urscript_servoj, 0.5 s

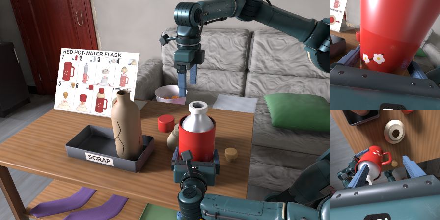R joints 114 23 -106 72 -67 91 -109, 540 -127 272, 0 1 -100, -43 -90 0, 88. L joints 51 14 -55 47 137 -75 79, 524 -31 90, -18 -98 -6, -98 18 -1, 105. Torso joints 341. Base. Camera 620 603 596, -1 -88 -48, -100 3 -4
servoj([1.9842, 0.4025, -1.8536, 1.2620, -1.1706, 1.5806, -1.8938]) # right
rq_move(52) # right
servoj([0.8821, 0.2394, -0.9640, 0.8264, 2.3864, -1.3005, 1.3863]) # left
rq_move(12) # left
set_torso([0.341])
set_base([0.000, 0.000, 0.0000])

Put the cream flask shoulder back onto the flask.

servoj([1.8375, 0.5606, -1.9065, 1.3253, -1.3000, 1.4461, -2.4074]) # right
rq_move(34) # left
